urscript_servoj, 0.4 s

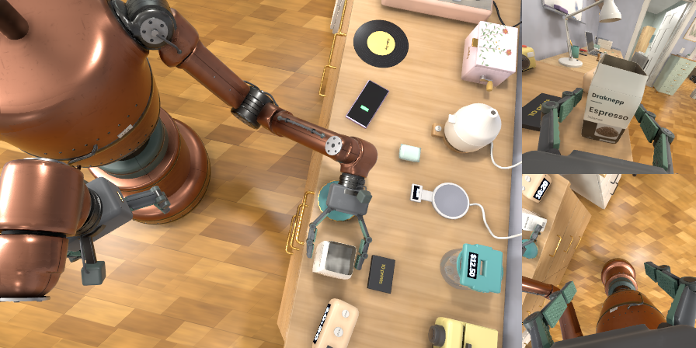R joints 137 45 -94 76 -49 97 -122, 510 6 367, 0 0 -100, 0 -100 0, 138. L joints 34 26 25 94 74 -77 135, 760 343 73, 68 -68 -26, -71 -70 0, 110. Torso joints 285. Camera 704 159 1022, -23 15 -96, 53 85 0
servoj([2.3903, 0.7889, -1.6452, 1.3307, -0.8505, 1.6958, -2.1329]) # right
rq_move(0) # right
servoj([0.5920, 0.4520, 0.4329, 1.6389, 1.2952, -1.3441, 2.3551]) # left
rq_move(52) # left
set_torso([0.285])

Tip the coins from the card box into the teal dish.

servoj([0.6011, 0.4445, 0.4208, 1.6289, 1.2811, -1.3309, 2.3534]) # left
